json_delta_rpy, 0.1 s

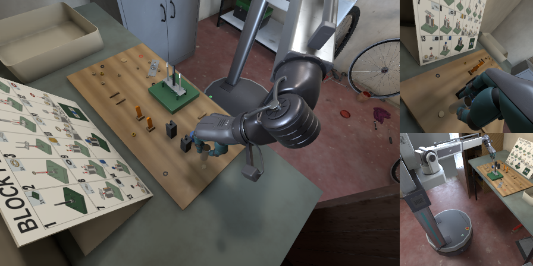R 793 94 903, 0 1 -100, 11 -99 -1, 14, tips 15 32 122, 24 61 123, 6 61 123, -8 28 65, -17 31 57. Base. Camera 989 154 1325, -46 -21 -86, -57 82 11

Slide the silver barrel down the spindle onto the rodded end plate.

{"arm": {"position": {"x": -5.6, "y": -8.7, "z": 10.4}, "rotation": {"roll": 0.0, "pitch": 0.0, "yaw": 3.4}, "grip": 0.00, "thumb": {"thumb_x": 0.0, "thumb_y": 1.1, "thumb_z": 0.0}, "middle": {"middle_x": -0.1, "middle_y": -1.2, "middle_z": -0.6}}}
